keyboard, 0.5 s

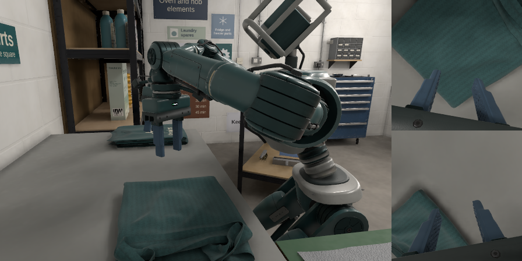R -138 196 810, -16 97 -19, 25 22 94, 47. L -63 194 600, 1 100 0, -63 1 -78, 47. Base. Camera 1153, 0 24 97, 100 0 0

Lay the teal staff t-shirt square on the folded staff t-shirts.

R> d29 f1 w12 i1 q3 L> a8 s11 i1 e12
